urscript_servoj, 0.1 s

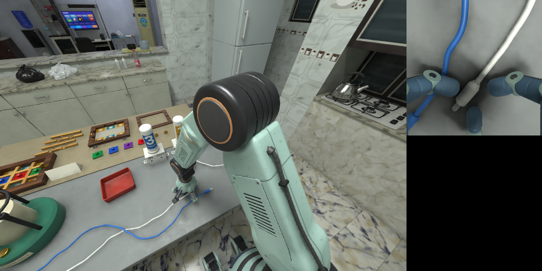R joints -17 24 124 -7 24 12, 352 117 7, -1 0 -100, 98 20 -1, 34, tips 0 -26 132, 21 12 132, -21 12 132. Torso joints 225. Base. Camera 50 175 678, 66 -31 -68, -42 -91 0
servoj([-0.2938, 0.4117, 2.1616, -0.1183, 0.4126, 0.2013])
rq_move(194)
set_thumb([0.000, -0.026, 0.132])
set_index([0.021, 0.012, 0.132])
set_middle([-0.021, 0.012, 0.132])
set_torso([0.225])
set_base([0.000, 0.000, 0.0000])

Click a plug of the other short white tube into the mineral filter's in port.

servoj([-0.2949, 0.4243, 2.1379, -0.1323, 0.4179, 0.1449])
rq_move(193)
set_thumb([0.000, -0.025, 0.133])
set_index([0.022, 0.013, 0.133])
set_middle([-0.022, 0.012, 0.133])
set_base([0.000, 0.000, -0.0001])
